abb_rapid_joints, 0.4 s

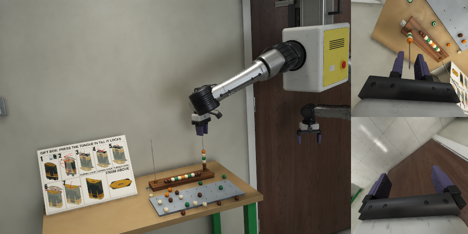R joints -41 4 -5 130 0 -89 58, 140 -220 850, 0 0 -100, 78 62 0, 94. L joints 49 59 -70 110 66 -82 54, 445 319 999, 0 0 -100, -10 100 0, 27. Torso joints 504. Base. Camera -705 1537 1503, 72 -65 -24, -69 -72 -9
T_ROB_R: MoveAbsJ [-41.2,3.9,-5.0,130.3,-0.2,-88.8,57.9], vmax, fine, tool0;
T_ROB_R: g_MoveTo 94.0;
T_ROB_L: MoveAbsJ [49.1,59.3,-69.6,110.0,65.9,-82.0,54.3], vmax, fine, tool0;
T_ROB_L: g_MoveTo 26.9;
Set_torso [503.5];
Set_base [0.0,0.0,0.0];

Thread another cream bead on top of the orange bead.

T_ROB_R: MoveAbsJ [-41.3,3.9,-5.1,130.3,-0.2,-88.8,57.9], vmax, fine, tool0;
T_ROB_L: MoveAbsJ [45.7,64.0,-69.7,118.4,64.0,-80.9,59.1], vmax, fine, tool0;
T_ROB_L: g_MoveTo 29.9;
Set_base [0.1,0.0,0.0];
